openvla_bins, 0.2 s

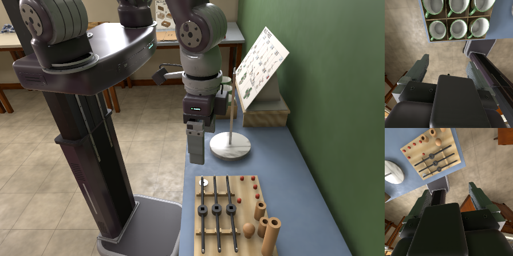R 23 28 506, 4 81 58, -26 57 -78, 94. L 11 -445 1198, 4 81 58, -27 57 -78, 94. Base. Camera 686, -4 -81 -58

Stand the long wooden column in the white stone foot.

130 127 129 128 127 129 255 130 128 130 128 127 129 255 148 141 136
